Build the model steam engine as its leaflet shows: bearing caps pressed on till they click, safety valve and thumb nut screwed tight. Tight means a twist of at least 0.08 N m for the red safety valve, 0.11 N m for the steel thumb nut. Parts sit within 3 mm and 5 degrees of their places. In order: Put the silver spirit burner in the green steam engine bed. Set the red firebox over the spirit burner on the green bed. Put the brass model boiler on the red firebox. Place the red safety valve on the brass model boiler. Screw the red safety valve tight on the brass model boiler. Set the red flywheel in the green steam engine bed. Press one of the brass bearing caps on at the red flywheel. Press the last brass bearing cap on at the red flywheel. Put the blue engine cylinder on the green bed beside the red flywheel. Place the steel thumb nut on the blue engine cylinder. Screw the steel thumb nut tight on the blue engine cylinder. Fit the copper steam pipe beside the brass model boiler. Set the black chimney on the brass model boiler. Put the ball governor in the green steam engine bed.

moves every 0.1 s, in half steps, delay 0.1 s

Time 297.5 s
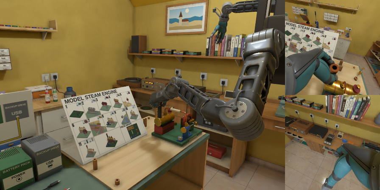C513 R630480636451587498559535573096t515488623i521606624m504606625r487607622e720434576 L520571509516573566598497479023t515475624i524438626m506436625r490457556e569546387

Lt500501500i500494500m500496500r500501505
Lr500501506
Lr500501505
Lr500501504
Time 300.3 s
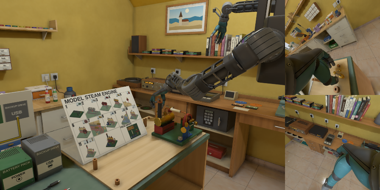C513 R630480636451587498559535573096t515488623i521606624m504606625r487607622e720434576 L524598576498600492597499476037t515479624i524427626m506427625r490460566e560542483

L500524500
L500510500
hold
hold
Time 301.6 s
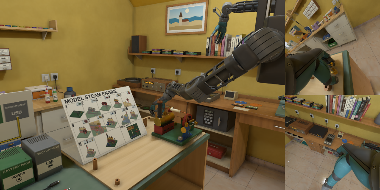C513 R630480636451587498559535573096t515488623i521606624m504606625r487607622e720434576 L524610575498600492597500476037t515479624i524427626m506427625r490460566e564545484

hold
hold
Lt500494500i500506500m500504500
hold
Li500506500m500504500
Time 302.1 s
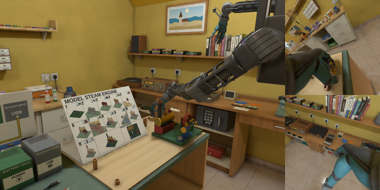C513 R630480636451587498559535573096t515488623i521606624m504606625r487607622e720434576 L524610576498600492597500476030t515475624i524431626m506430625r490460566e564545484

Lt500496500i500506500m500504500
Lt500496500i500506500m500504500
Lt500496500i500506500m500504500
Lt500496500i500506500m500504500
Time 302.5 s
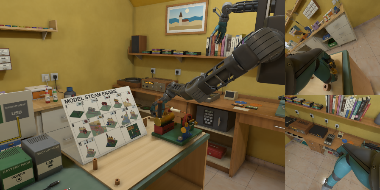C513 R630480636451587498559535573096t515488623i521606624m504606625r487607622e720434576 L524610576498600492597500476019t515471624i524438626m506434625r490460566e564545484

Lt500496500i500506500m500504500
Lt500496500i500506499m500504500
Lt500495500i500507499m500504500
Lt499500500i500501500m500504501
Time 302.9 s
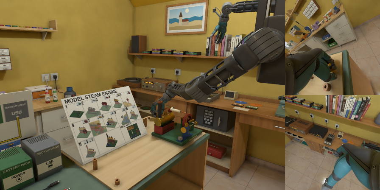C513 R630480636451587498559535573096t515488623i521606624m504606625r487607622e720434576 L524610576498600492597500476011t515468625i524444626m506439625r490460566e564545484

Lt500497499i499501500m500501500
Lt501492497i499503498m500502498r500500499
Lt501487496i499505498m500504497r500500497
Lt501490497m500504498
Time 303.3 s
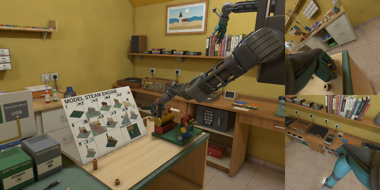C513 R630480636451587498559535573096t515488623i521606624m504606625r487607622e720434576 L524610575498600492597500476009t515466624i524445625m506438625r490460565e564545484

L500498500i499503499m500505498r500500497
L500478500r500500497
L500454500e480490490
L504438493500508500500m500506498r500500497
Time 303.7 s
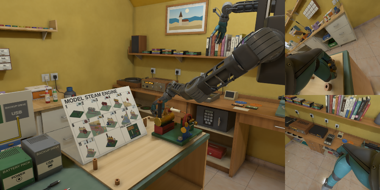C513 R630480636451587498559535573096t515488623i521606624m504606625r487607622e720434576 L524606575498600493597500476008t515465624i523446625m506438625r490460561e562544483

L514436481498518500500t500491498i499503499r500499497
L526456465498526498500
L531476458500532500500t500489497i499504499m500507497r500499498
L533490452498536500500r500499498
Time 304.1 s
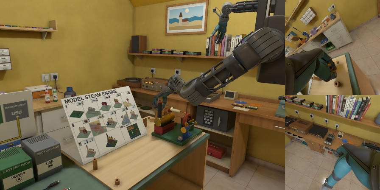C513 R630480636451587498559535573096t515488623i521606624m504606625r487607622e720434576 L528596569497600493592500460008t515465624i523446625m506438625r490459558e555547471

L535492452498536500500t501488496i499505498m499508496
L534492456500536500500r500499499
L534494454500536500500r500499499
L534492454498536498500e476496432
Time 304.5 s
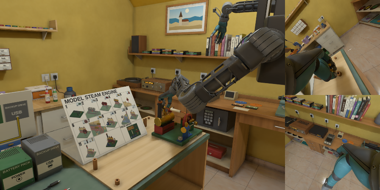C513 R630480636451587498559535573096t515488623i521606624m504606625r487607622e720434576 L536594559494600494577501437007t515465624i523447625m505439625r490457556e550550455

L534490454498536500500
L534492454498536500500
L535494452498536500500
L534492454500536500500
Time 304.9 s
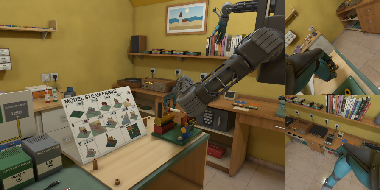C513 R630480636451587498559535573096t515488623i521606624m504606625r487607622e720434576 L543592549492600495558500418007t516465624i523447625m505439625r490457555e546548441

L534492454500536498500
L529506461498530498500t499488496i500503499
L521522470498524500500
L514532482500514500500
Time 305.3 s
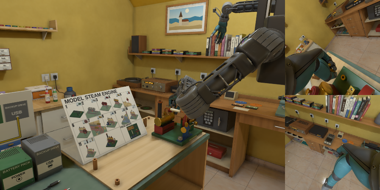C513 R630480636451587498559535573096t515488623i521606624m504606625r487607622e720434576 L549593541491600496538500408007t515465624i524447624m505439625r490457555e544546430

L506532493
L500520500
hold
Lt500490497i499501500
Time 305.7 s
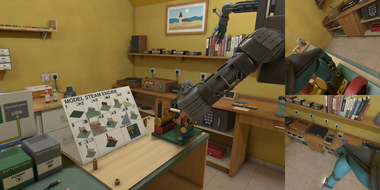C513 R630480636451587498559535573096t515488623i521606624m504606625r487607622e720434576 L550598540491600497536500407007t515465624i524448624m505438625r490457555e545547429

L500500500t499492498i499500501m501507498
hold
Li500501500
Li500502499
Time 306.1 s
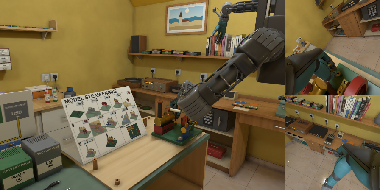C513 R630480636451587498559535573096t515488623i521606624m504606625r487607622e720434576 L550598540491600497536500407008t515465624i523446626m507438625r490457556e545547429

L500500500500502500500
hold
hold
L500502502496496501500
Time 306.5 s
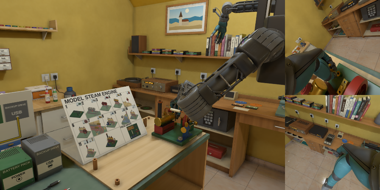C513 R630480636451587498559535573096t515488623i521606624m504606625r487607622e720434576 L550598540491600497535500406008t514466625i524447625m507438625r490457555e545547429

L501506504491492502500
L505508507489490502500
L505508505489492502500
L502504502493496503500
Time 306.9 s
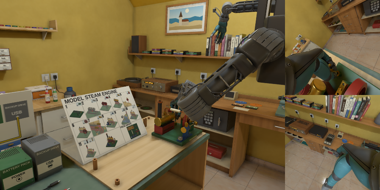C513 R630480636451587498559535573096t515488623i521606624m504606625r487607622e720434576 L550600540490599489541494409008t514466625i524447625m507438625r490457555e546548434

Lt501491497i500500499m499508496
hold
L500500500
hold
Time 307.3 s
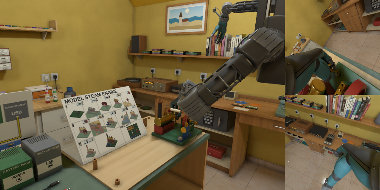C513 R630480636451587498559535573096t515488623i521606624m504606625r487607622e720434576 L550600540490599488541494409008t516465624i524446624m506439625r490457555e546548434

hold
L500500500498504498500
L500500500495514493500e488486499
L498500500495516493500
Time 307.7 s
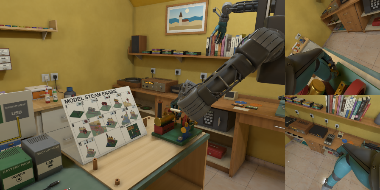C513 R630480636451587498559535573096t515488623i521606624m504606625r487607622e720434576 L550600540491599487537491408008t516465624i524446624m506439625r490457555e545547434

hold
L502502500500502498500
L500502502500500498500
L498502500
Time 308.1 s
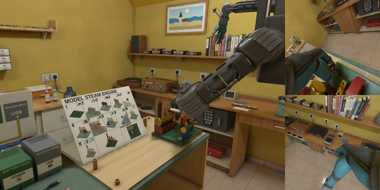C513 R630480636451587498559535573096t515488623i521606624m504606625r487607622e720434576 L550600540493599487533490406008t516465624i524446624m506439625r490457555e544546434

hold
L502502500
hold
L500504500
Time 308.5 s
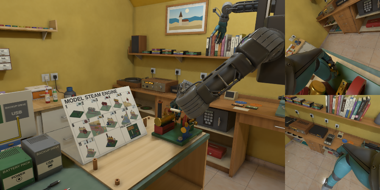C513 R630480636451587498559535573096t515488623i521606624m504606625r487607622e720434576 L550601540493599487533490406008t516465624i524446624m506439625r490457555e544547434

hold
L500500500
Lt499490497i499501501m500508497
hold
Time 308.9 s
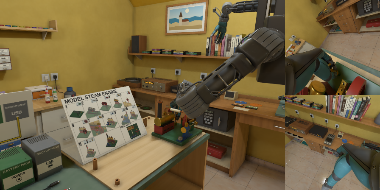C513 R630480636451587498559535573096t515488623i521606624m504606625r487607622e720434576 L550601540493599487533490406008t516465624i524446625m506439625r490457555e544547434

hold
Li500502499
hold
Lt499492497
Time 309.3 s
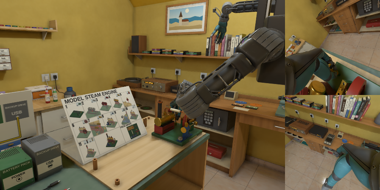C513 R630480636451587498559535573096t515488623i521606624m504606625r487607622e720434576 L550601540493599487533490406008t515465624i524446625m506439625r490457555e544547434

Li500501500
L500498500
L500498498502498502500
L501498496505498507500
L502500498505498507500
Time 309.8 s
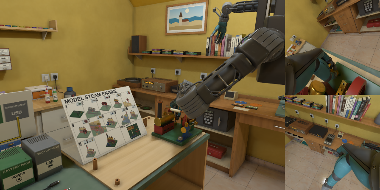C513 R630480636451587498559535573096t515488623i521606624m504606625r487607622e720434576 L550601540491599488535492406008t515466624i524447625m506439625r490457555e544547434

hold
L500500500
hold
L500502500
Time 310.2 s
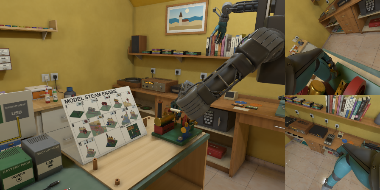C513 R630480636451587498559535573096t515488623i521606624m504606625r487607622e720434576 L550601540490599489535493407008t515466624i524447625m506439625r490457555e545547433

L500502500
L500504500
hold
L500500500
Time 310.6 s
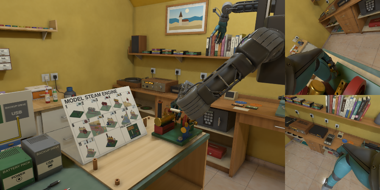C513 R630480636451587498559535573096t515488623i521606624m504606625r487607622e720434576 L550601540490599489535493407008t515466624i524447625m506439625r490457555e545547433

Lt500489497i499501499
hold
hold
hold
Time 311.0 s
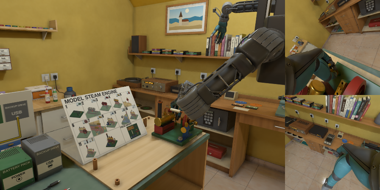C513 R630480636451587498559535573096t515488623i521606624m504606625r487607622e720434576 L550601540490599489535493407008t515466624i524446625m506439625r490457555e545547433

hold
Lt499491498
L500500500t499492498i500501500
L500498500
Lm499507497
L500500502
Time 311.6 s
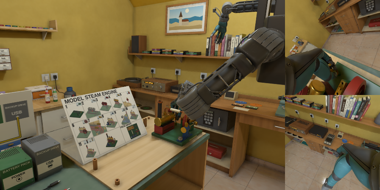C513 R630480636451587498559535573096t515488623i521606624m504606625r487607622e720434576 L550601540490599489535493407008t515466624i524446625m506439625r490457555e545547433

hold
hold
L500502500
hold
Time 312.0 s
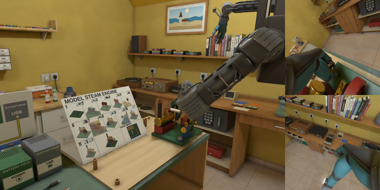C513 R630480636451587498559535573096t515488623i521606624m504606625r487607622e720434576 L550601540490599489535493407008t515466624i524446625m505439625r490457555e545547434

L502502500
L500502500
L500504500
L500504500
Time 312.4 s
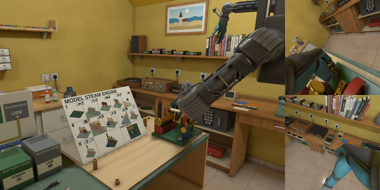C513 R630480636451587498559535573096t515488623i521606624m504606625r487607622e720434576 L550601540490599489535493407008t515466624i524446625m505439625r490457555e545547434

L500506500
L500506500
L500506500
L500508500
